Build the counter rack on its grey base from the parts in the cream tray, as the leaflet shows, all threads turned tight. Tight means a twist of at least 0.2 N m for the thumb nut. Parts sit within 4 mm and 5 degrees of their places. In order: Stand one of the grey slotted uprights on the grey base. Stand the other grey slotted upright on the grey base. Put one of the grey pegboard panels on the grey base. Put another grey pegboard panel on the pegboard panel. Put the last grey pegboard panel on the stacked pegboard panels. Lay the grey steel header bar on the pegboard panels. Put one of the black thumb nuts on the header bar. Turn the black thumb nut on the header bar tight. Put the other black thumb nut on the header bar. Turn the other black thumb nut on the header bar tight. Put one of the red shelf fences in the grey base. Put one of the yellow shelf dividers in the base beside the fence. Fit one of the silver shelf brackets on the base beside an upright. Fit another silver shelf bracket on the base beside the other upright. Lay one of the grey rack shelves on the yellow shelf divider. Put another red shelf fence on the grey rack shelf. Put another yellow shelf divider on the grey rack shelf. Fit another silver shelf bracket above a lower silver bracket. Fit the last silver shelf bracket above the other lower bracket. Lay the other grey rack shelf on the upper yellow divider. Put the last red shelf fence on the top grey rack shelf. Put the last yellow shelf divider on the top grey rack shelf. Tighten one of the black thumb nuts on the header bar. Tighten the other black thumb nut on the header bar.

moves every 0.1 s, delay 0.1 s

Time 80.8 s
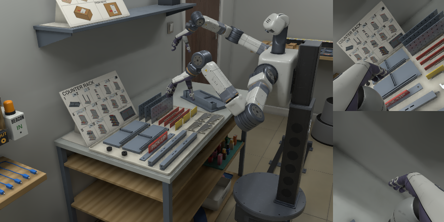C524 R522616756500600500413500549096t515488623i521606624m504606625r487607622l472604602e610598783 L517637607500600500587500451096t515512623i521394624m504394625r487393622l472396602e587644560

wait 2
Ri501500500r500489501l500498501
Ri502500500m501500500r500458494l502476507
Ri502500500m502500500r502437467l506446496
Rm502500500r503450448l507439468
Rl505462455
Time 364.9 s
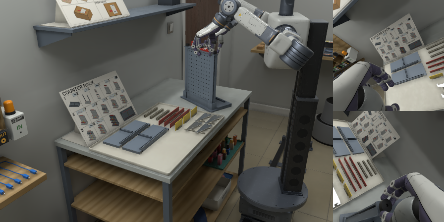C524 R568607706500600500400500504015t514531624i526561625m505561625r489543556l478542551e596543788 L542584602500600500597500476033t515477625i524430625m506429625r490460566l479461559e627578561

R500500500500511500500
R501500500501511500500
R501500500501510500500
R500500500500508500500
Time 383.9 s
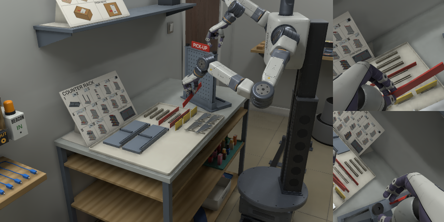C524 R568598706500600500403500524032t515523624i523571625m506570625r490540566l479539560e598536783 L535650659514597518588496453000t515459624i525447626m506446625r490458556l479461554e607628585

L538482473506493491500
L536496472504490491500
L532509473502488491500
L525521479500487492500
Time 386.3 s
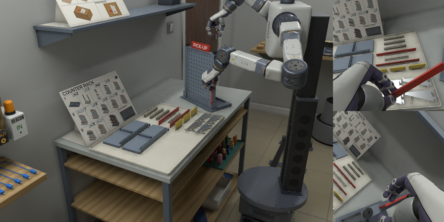C524 R568583706500600500403500524032t515523624i523571625m506570625r490540566l479539560e598521783 L558639642526592530596479479000t515459624i525447626m506446625r490458556l479461554e631599568

hold
B499496500
B496488500
B492479500
R502499504500500500500 B489470500
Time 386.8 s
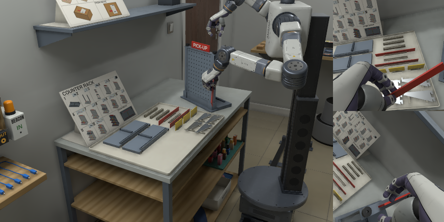C524 R569583708500600500403500524032t515523624i523571625m506570625r490540566l479539560e599521785 L559639644527592530595479479000t515459624i525447626m506446625r490458556l479461554e632599570

B487462500
B484454500
B481449501
B479443501
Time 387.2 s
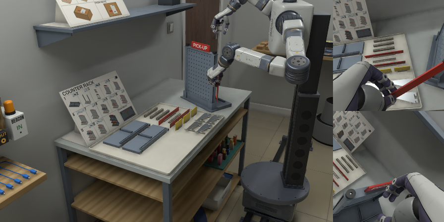C524 R579583725500600500403500524032t515523624i523571625m506570625r490540566l479539560e607521799 L568639660527592530595479479000t515459624i525447626m506446625r490458556l479461554e640599584

B478439500
B477437500
B476435500
B476433501
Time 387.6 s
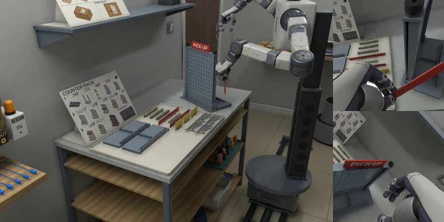C524 R593582749500600500403500524032t515523624i523571625m506570625r490540566l479539560e620521822 L582639685526592530596479479000t515459624i525447626m506446625r490458556l479461554e653599607

B477434501
B477438500
B478441500
B481446500
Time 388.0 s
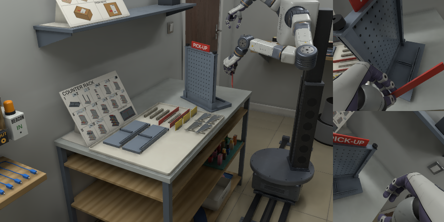C524 R607583775500600500403500524032t515523624i523571625m506570625r490540566l479539560e635521848 L597639711526592530596479479000t515459624i525447626m506446625r490458556l479461554e668599633

B482451501
B484458500
B487465500
B491474500
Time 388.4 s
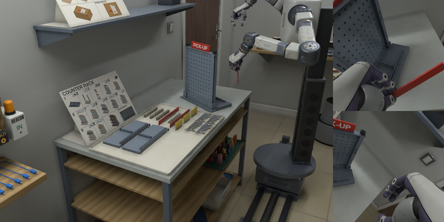C524 R618582794500600500403500524032t515523624i523571625m506570625r490540566l479539560e646521868 L608639729526592530596479479000t515459624i525447626m506446625r490458556l479461554e680599653

B494482500
R498501497 B497491500
hold
hold
